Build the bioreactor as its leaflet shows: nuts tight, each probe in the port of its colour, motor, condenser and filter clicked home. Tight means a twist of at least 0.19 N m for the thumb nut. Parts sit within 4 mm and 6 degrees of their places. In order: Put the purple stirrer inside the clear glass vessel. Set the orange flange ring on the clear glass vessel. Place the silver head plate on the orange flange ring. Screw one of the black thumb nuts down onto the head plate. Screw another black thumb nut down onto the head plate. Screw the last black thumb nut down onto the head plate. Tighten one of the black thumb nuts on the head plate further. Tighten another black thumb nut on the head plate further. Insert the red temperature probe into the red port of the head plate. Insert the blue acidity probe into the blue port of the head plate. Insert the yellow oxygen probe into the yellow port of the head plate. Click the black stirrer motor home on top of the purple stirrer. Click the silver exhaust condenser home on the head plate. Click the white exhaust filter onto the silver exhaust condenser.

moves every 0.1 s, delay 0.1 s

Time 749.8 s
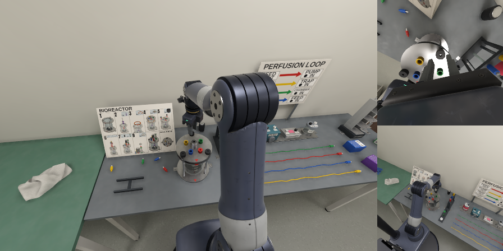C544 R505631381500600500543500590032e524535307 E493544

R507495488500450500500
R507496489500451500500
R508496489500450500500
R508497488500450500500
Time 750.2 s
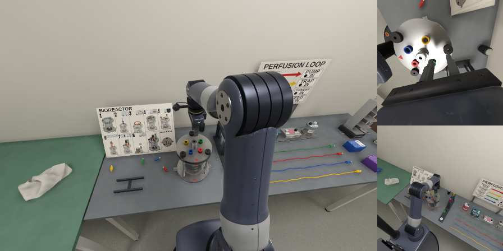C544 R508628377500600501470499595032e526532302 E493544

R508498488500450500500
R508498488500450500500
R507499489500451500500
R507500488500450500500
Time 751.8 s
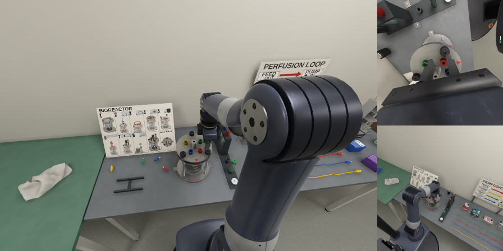C544 R520630358499600500516500401032e531527286 E493544

R505515493500468500500
R502517497500484500500
R501513499
R501508499
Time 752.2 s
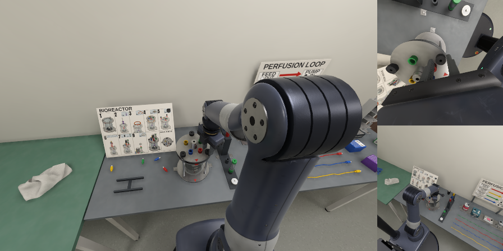C544 R522637355499600500560500420032e531527287 E493544

R501503499501500500500
hold
R500499500
hold
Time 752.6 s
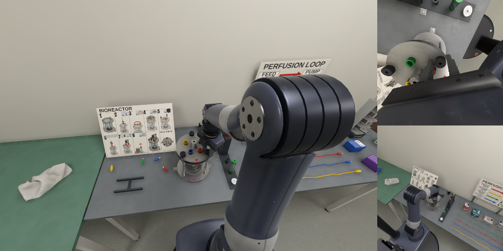C544 R522639355500600500561501421032e531527288 E493544

hold
hold
R501500499500500500493
hold
hold
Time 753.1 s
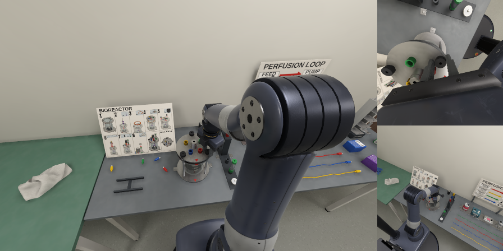C544 R522639354500600500561500421026e531527288 E493544

R500499500500500500493
hold
R500499500500500500493
R500499501500511500500
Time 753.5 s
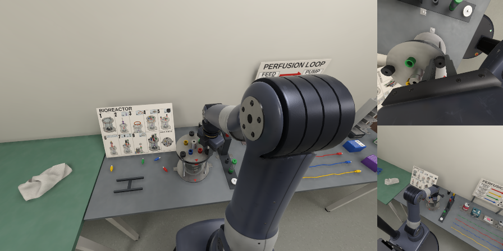C544 R522639354500600500561500421025e531527288 E493544

R500499501500531500500
R500499501500545500500
R500499501500549500500
R500499501500549500500
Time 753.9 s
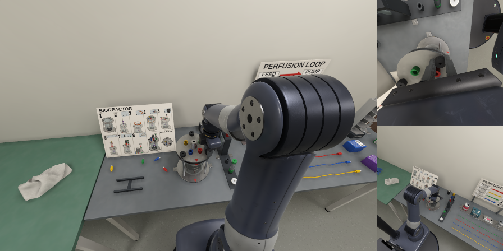C544 R522639354500600500518500402025e531527288 E493544

R500499501500550500500
R500499501500551500500
R500500501500551500504
R500500501500550500500
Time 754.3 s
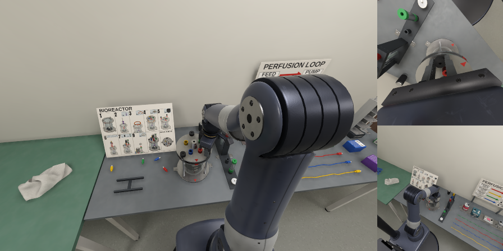C544 R522639354500600500447500415025e531527288 E493544

R501500500500551500500
R501500500500540500500
R501500500500519500500
hold
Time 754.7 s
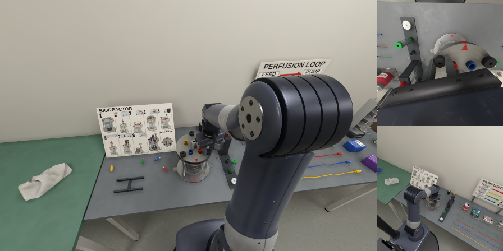C544 R522639355500600500408500461025e531527289 E493544

hold
R500500500501502500510
R500500500501501501508
hold
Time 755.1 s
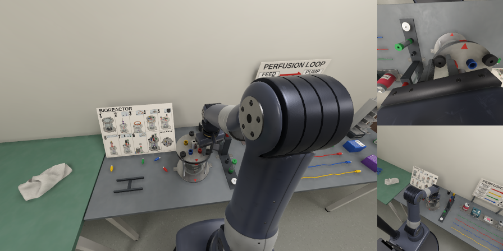C544 R522639355500600500407500463033e531527288 E493544

R501499500500500500500
hold
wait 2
R500490499
R497480499500502500500
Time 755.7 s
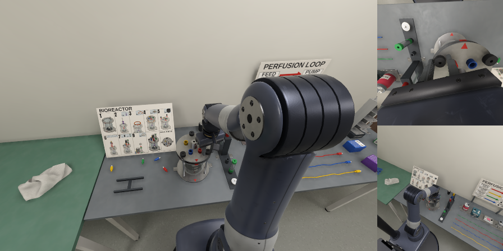C544 R522639355500600500407500463032e531527288 E493544

R486479497500509500500
R472484496500517500500
R459492494499525500500
R451499493499529500500
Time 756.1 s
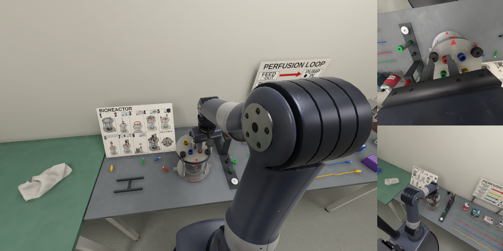C544 R513630354500600501402500480032e529526284 E493544

R453505494500528500500
R462511495500524501500
R477515497500515501500
R491516499500506501500
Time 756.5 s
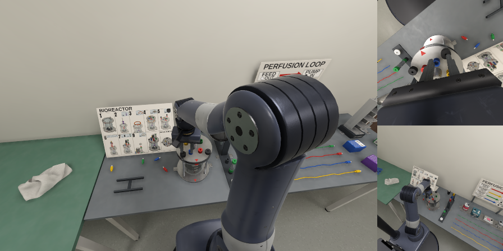C544 R496633351500600500401500516032e525527286 E493544

R498513499
R501508500
hold
R501501499
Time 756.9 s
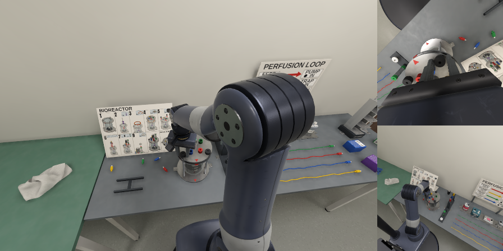C544 R494638351500600500402500521032e523528289 E493544

hold
hold
R501499500500500500493
hold
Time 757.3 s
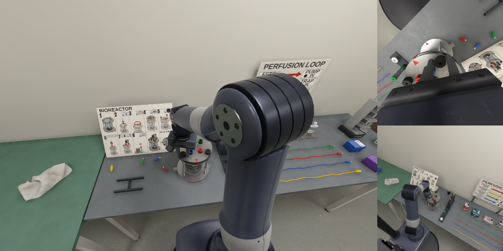C544 R494639351500600500402500521032e523528290 E493544

R501500500500500500493
R501500500500500500493
hold
R501500500500500500493
R501500500500503500504
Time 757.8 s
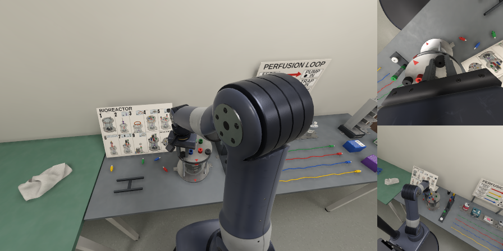C544 R494639351500600500402500521024e523528290 E493544

R501500500500520500500
R501500500500539500500
R501500500500548500500
R501500500500549500500
